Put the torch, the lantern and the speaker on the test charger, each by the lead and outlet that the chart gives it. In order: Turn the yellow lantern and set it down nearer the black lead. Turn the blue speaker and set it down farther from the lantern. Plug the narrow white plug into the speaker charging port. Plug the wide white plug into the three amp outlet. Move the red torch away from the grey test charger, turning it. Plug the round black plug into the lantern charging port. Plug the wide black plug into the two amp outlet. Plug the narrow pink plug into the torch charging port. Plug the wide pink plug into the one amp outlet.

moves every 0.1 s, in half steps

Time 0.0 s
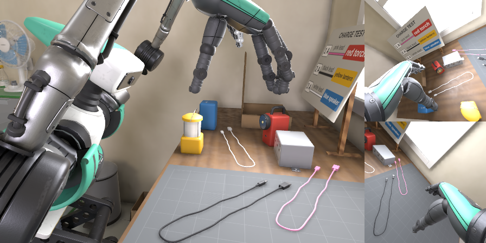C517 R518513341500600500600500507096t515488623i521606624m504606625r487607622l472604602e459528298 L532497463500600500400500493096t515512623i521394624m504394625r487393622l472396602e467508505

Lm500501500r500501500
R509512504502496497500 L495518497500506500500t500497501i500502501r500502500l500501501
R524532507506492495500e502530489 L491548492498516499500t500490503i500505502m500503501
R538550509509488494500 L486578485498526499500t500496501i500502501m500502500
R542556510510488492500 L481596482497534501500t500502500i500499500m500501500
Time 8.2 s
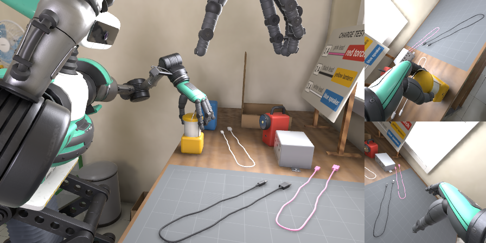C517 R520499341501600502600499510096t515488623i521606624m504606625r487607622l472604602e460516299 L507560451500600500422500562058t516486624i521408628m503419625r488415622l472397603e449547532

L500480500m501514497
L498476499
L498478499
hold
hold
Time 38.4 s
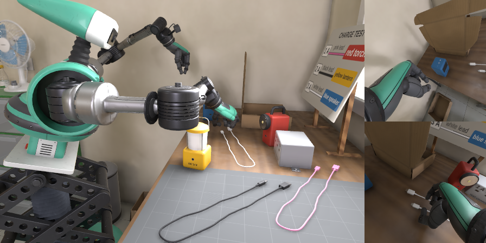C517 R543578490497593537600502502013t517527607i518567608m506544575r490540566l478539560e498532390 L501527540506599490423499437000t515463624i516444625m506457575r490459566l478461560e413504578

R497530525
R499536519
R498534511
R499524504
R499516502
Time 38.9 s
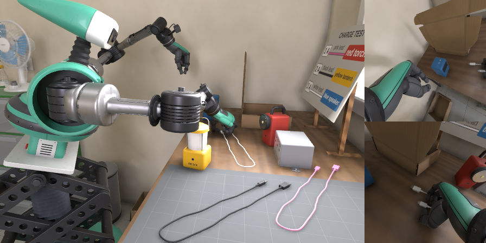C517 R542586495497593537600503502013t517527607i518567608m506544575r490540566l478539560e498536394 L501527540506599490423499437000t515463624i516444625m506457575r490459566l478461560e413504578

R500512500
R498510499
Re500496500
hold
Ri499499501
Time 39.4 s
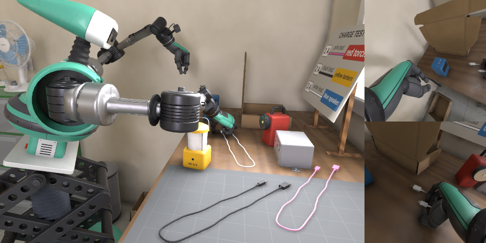C517 R542587495498593538600502502013t517527606i518567607m506544575r490540566l478539560e498535394 L500527540506599490423499437000t515463624i516444625m506457575r490459566l478461560e413504578

hold
L500500500
hold
R498506499
R498504499t500502500i500498501
Rt500505500i500495500
hold
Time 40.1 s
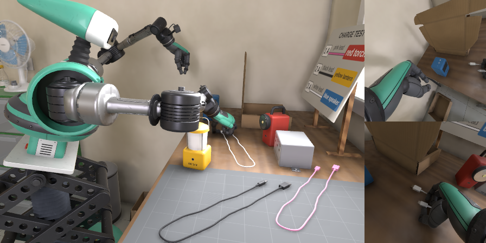C517 R543587495498593538600502502009t517530607i518564608m506543574r490540566l478539560e498535394 L500527540506599490423499437000t515463624i516444625m506457575r490459566l478461560e413504578

Ri500495500
Rt500502500i500495500
hold
Rt500502500i500495500
Rt500503500i500495500
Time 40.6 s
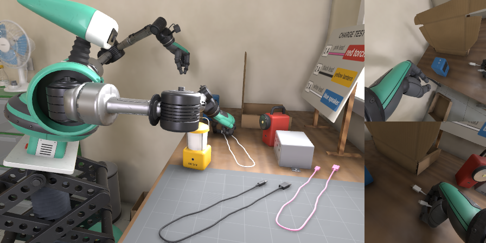C517 R543587495498593538600502502003t517534607i518559608m506543574r490540566l478539560e498535394 L500527540506599490423499437000t515463624i516444625m506457575r490459566l478461560e413504578

hold
Rt500500499i500498499l501500499
Rt501503498i501496498m500500498r500501498l501500498
Rm500500497r500500497l501500497
Rm500500497r500500497
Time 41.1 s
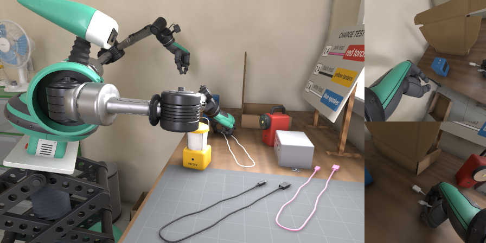C517 R543587495498593538600502502001t518535606i519558608m506544572r490540564l479539558e498535394 L500527540506599490423499437000t515463624i516444625m506457575r490459566l478461560e413504578

R498506499m500500497r500500497l501500497
R498510499i500496498m500500497r500500497
Rm500500497r500500497l500500498
Rm500500497r500500497l500500498
hold
Rm500500497r499501498l500501499
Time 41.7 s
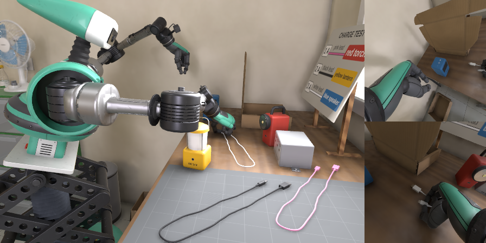C517 R543587495498593538600501502001t518534606i518558607m506544566r490540559l479539553e498535394 L500527540506599490423499437000t515463624i516444625m506457575r490459566l478461560e413504578

hold
Rt500505498i501494498m500501499r500502499l500501499
Rt501509496i502491496m500501499l500501499
Rt501510495i502489495m500501499l500501499
Rr499501499l500501499
Rm500500499l500501499
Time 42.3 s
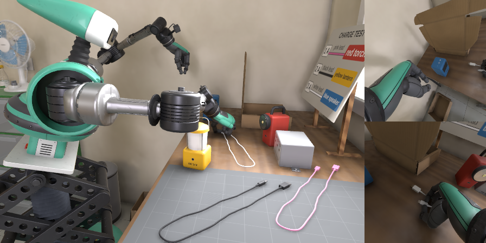C517 R543587495498593538600501502002t518534606i518557607m506545564r490542557l478541552e498535394 L500527540506599490423499437000t515463624i516444625m506457575r490459566l478461560e413504578

Rt500511495m500500499r500501498
Rr500501499
hold
R497506501
R497500501
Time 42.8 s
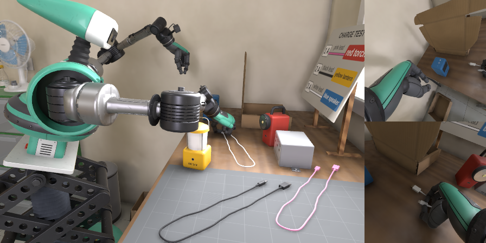C517 R543587495498593538600501502001t518535606i518557608m506545563r490543556l478542551e498535394 L500527540506599490423499437000t515463624i516444625m506457575r490459566l478461560e413504578

R498492499
R498484499
R498478499t501509496i502491495m500500499l500500499
R498476499t501505498i501494497
R500476500
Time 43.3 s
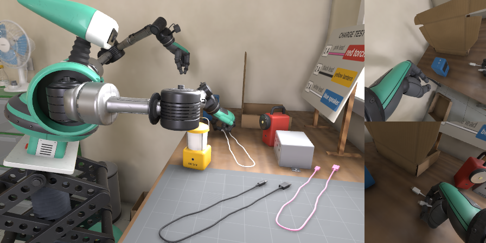C517 R542584495497593537600502502001t518535606i519557608m506545562r490543556l478542551e498534393 L500527540506599490423499437000t515463624i516444625m506457575r490459566l478461560e413504578

R500474500
R500478500500498500500
R500486500
hold
hold
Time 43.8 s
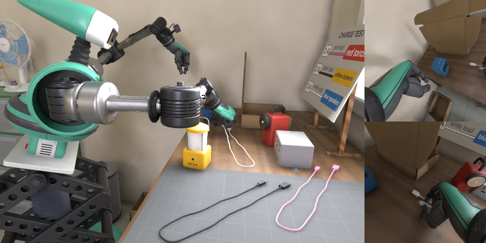C517 R542580495497593538600502503001t518534607i518557608m506545562r490543556l478542550e498532393 L500527540506599490423499437000t515463624i516444625m506457575r490459566l478461560e413504578

hold
R488474492501500503500t500507497i501493497m500500501l501500501 L509500501501502503500
R473450483500498507500t501510494i502490494 L523504506503502507500e518488488
R449438475500496514500t501514493i503487492 L548510511505500513500
R433446478501498520500t502516491i504484490 L571516517506500519500
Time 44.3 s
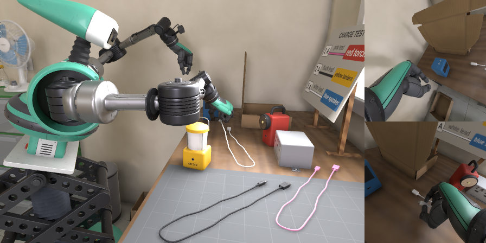C517 R537572492492592538600507504001t518535606i518557608m506545563r490543556l478542551e498529390 L505527542502600492422496437000t515463624i516444625m506457575r490459566l478461560e417502575

R439454511498506520500t502519489i504482488 L585526525507500522500
R456462553496516517500t503521487i505480486 L586534530507500522500
R480476588494524505500t503523484i505478483 L577532529508500520500e571498450
R495492599495528494500t504525482i506477481 L570526522509500518500e569498443
R498514581499526480500m500500499 L568514508510502517500e572496431
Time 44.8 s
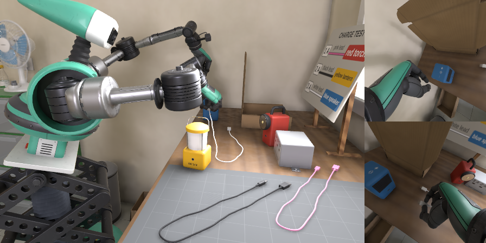C517 R528564505490592537598515489001t518535607i519557609m506545563r490543556l478542551e499523405 L524534548482598497424484437000t515463624i516444625m506457575r490459566l478461560e436501563

R494534554502522472500 L566514497512502518500
R496546531504514473500t503525482 L552526492510502514500
R494550520503506482500t502524484i505478483r500500499l500500499 L535546492508500510500
R496540512502502489500t501520487i504481486m500501499 L516548499
R499522509t500516490i503485490m500501498r500501498l500501498 L506534499
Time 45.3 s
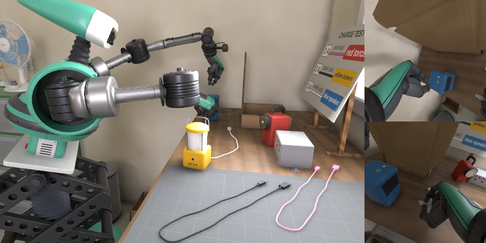C517 R528574514510592539598498478001t518535607i519557609m506545562r490543556l478542550e499526416 L535542548470595503425479437000t515463624i516444625m506457575r490459566l478461560e449504550

R499508504t500512493i502488492m500501499l500501499 L500516500
Rt501512493
Rm500500501r500500501l500499501 L498500499
hold
hold
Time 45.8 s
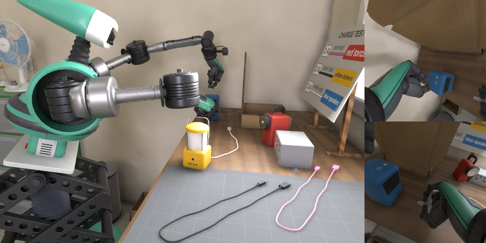C517 R528575515511591539598498478001t517535606i524556609m506546561r490544555l478542550e499527416 L535545548471596504425480437000t515463624i516444625m506457575r490459566l478461560e449505551

R502502504496508502500 L500508500
R503506509492518504500 L501516503
R505510518490528508500 L501528503
R506514519489532509500t503512493m500499501 L501532506
R506512519487530508500 L501528503
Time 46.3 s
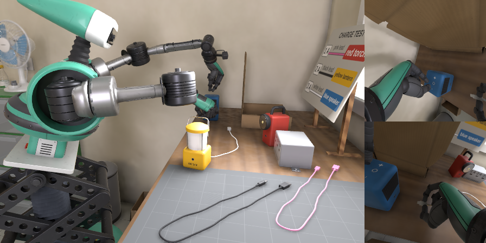C517 R529577517512594531593501463001t517535606i524556609m506546562r490544556l477542550e497527427 L535550548471596504425480437000t515463624i516444625m506457575r490459566l478461560e449507552

R505508513489526505500 L500518500
R503504509493518503500 L498512499
R503504507496512502500 L498512499
L498512499
Rt504512493i498487491 L498512499e499498502
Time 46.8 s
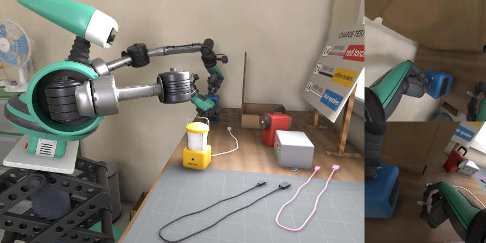C517 R530579519513596524586501449001t517535606i524556609m506545563r490544556l477542550e494528436 L535553548472596504425480436000t515463624i516444625m506457575r490459566l478461560e449509553

R501500498500500500500 L497518498499502502500
Ri499488492 L497522498
R502498501i502489493 Li500498501
Li500497501
hold
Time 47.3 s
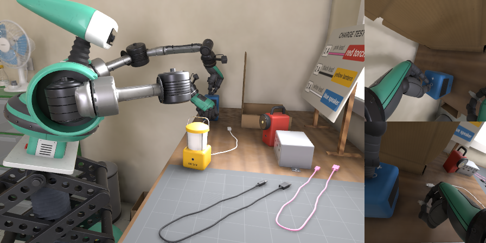C517 R530579519513596524586501449001t520534607i518556608m506545563r490544556l477542550e494528436 L535553549473596504425481437000t515463624i516446625m506457575r490459566l478461560e448508554

hold
Li499496502
Li499495502
R503500502
hold
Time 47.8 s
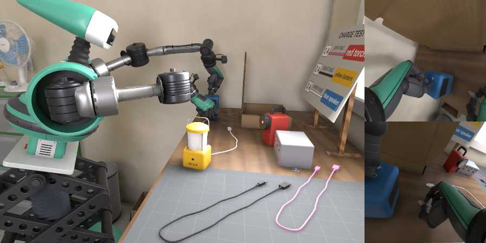C517 R530579519513596524586501449001t520534607i519556608m506545563r490544556l477542550e494528436 L535553549473596504425481437000t515463624i516445625m506457575r490459566l478461560e448508554

Li499494501
hold
Li499494502
Li499494502
R504500505500496500500 Li499493502
R507500517503488499500 L496524499
R511500530506478499500
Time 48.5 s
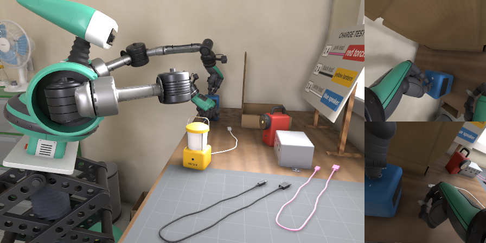C517 R531579521512596526589501454001t520534607i519556608m506545563r490544556l477542550e494528436 L535553548473596504425481437000t515463624i516444625m506456575r490459566l478461560e448508554

R512500540507468500500t500513493 Li499493502
R513500541507466500500t500514492i503488492 L497526501
R512498535506472499500t500517490i503486491 Li499493502
R510500528506478499500t501519488i504484489
R507500522503484499500 Li499492502
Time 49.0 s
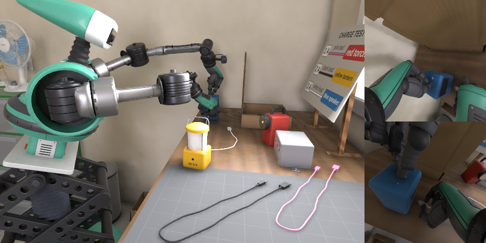C517 R533579530505595532597503477001t520534607i518556608m506545563r490544556l477542550e494529436 L535553548473596504425481437000t515463624i516445625m506456575r490459566l478461560e448508554

R505502513503492499500t500514492i503488493m500501499r500500499
Rt499513493i502489493
Rl501500500
Rm500500501 Li499491502
hold
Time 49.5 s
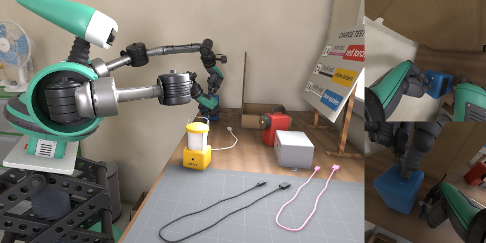C517 R533579531505594533598502479002t519534607i518556608m506546562r490544555l478542550e494529436 L535553548473596504425481437000t515463624i516445625m506456575r490459566l478461560e448508554

hold
hold
Li499491502
R503504502
hold
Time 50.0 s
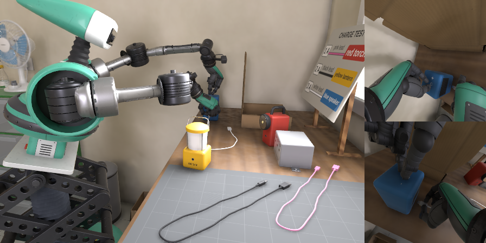C517 R533579531505594533598502479002t519534607i519556608m506546563r490544555l478542550e494529436 L535553548473596504425481437000t515463624i516444625m506456575r490459566l478461560e448508554

Li499491503
hold
hold
R503502507500508500500 L497528501i499490502
R504502512500516500500
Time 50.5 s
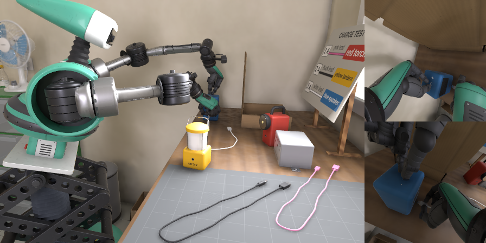C517 R533579532506594533597502475002t519534607i519556608m506546563r490544555l478542550e494530437 L535553548473596504425482437000t515463624i516444626m506456575r490459566l478461560e448508554

R502502511500514500500
R501502506499508502500 Li499490502
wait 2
R503502502 Li499489502
hold
R505502503501500498500
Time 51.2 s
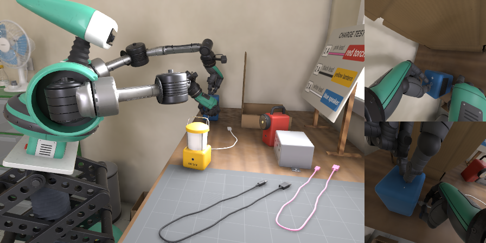C517 R533579532507594533595503470002t519534607i519556608m506546563r490544555l478542550e492530440 L535553548473596504425481437000t515463624i516444625m506456575r490459566l478461560e448508554

R505502503
R504504505
R504504505
R503504507 L498526499
R504502505502500501500
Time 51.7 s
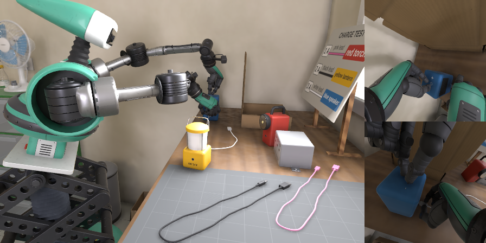C517 R533579533508594533595502470002t519534607i519557608m506546563r490544555l478542550e492530441 L535553548473596504425481437000t515463624i516443625m506456575r490459566l478461560e448508554

R503502507
R503502507t500515491i502487492r500500501l500500501 L498528499
Rt501517489i503485490
R503504507t501519488i502483488
Rt503521486i502481486
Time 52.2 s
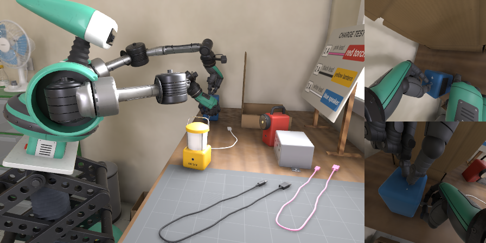C517 R534578534508594534595503470001t516535607i520557609m506546563r490544556l478542551e492530441 L535553548473596504425482437000t515463624i516443625m506456575r490459566l478461560e448508554

Rt503518488i502483488 Li499491502
Rt505521486i504480486
Rt504517489i503484489m500500499r499500499l500500499
Li499491503
R505504503t505520487i504481487l501500500
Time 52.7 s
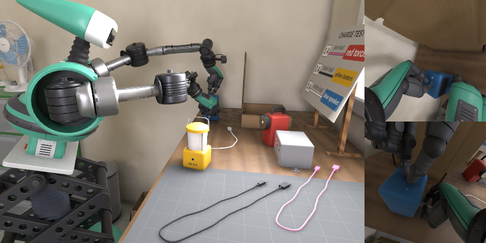C517 R533579534508594534595503470001t516535607i519557609m506546562r489544555l477542550e492530441 L535553548473596504425482437000t515463624i516443626m506456575r490459566l478461560e448508554

Rt505522485i504479484 L498528499
R507504505t505524483i505478482m500499501 L498528499i499491502
R505504506t505525482i505477481
Rt506525482 Li499492501
R504504505
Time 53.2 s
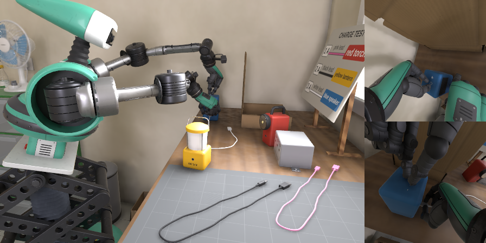C517 R534578534508594534595503470001t515535607i519557609m506545563r489544555l478542550e492530442 L535553548473596504425482437000t515463624i516443626m506456575r490459566l478461560e448508554

hold
Li499493501
L498528499
R504504505499502502500 Li499494501
R504504508499504502500 L499528497
R505502511500502500500 L499528497
R506502512500496500500 L498528496i500495501
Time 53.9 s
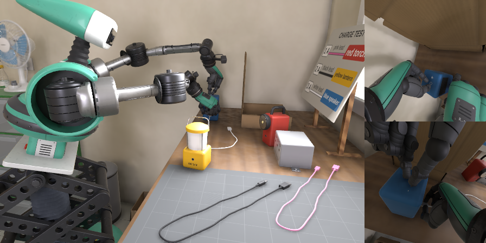C517 R534578535508594534595503469001t515535607i519557609m506545563r489544555l478542550e491530443 L535553548473596504425482437000t515463624i516442626m506456575r490459566l478461560e448508554

R505502511500500500500
R503502509500510500500 L499528494i500497501
R500502510500512500500
R503504509500502500500 Li500498501
R504504508500496500500 Li500499501
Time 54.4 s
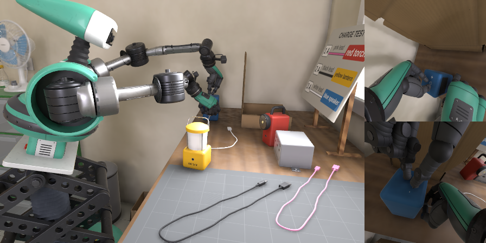C517 R534578535509594533594503465001t515535607i519557609m506545563r489544555l478542551e490530444 L535553548473596505425482436000t515463624i516441626m506456575r490459566l478461560e448508554

Li500499501
R504502508500498500500 Li500500501
hold
Li501500500
Rt508525482
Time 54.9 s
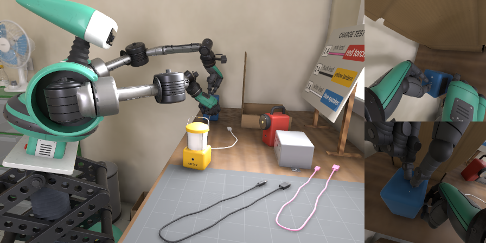C517 R534578535509594533594503467001t515535607i519557609m506545563r489544555l478542551e491530444 L535552548473596505425482436000t515463624i516442626m506456575r490459566l478461560e448508554

R503502509500506500500 Li501501499
R504502512500512500500
R504502515 Li501502500
L497528493
R505502511500508500500 Li501503500
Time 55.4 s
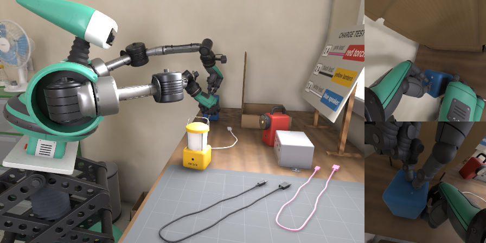C517 R534578536511594533592503462001t516535607i519557609m506545563r489544555l478542551e489530446 L535552548473596505425482436000t515463624i516441626m506456575r490459566l478461560e448508554

R503502509500514500500
R503502509500510500500 L499530494i501504499
R504502508500498500500
R506502509 Li501505498
hold
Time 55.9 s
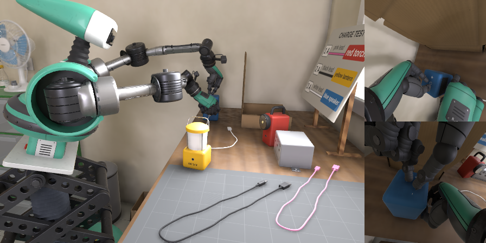C517 R534578536512594532591503459001t516535607i519557609m506545563r489544555l478542551e488530448 L535553548473596505425482436000t515463624i516441626m506456575r490459566l478461560e448508554

Li501506498
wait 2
R503502502 Li502507498
R501502498
R502502497 Li502507498
Li501506499
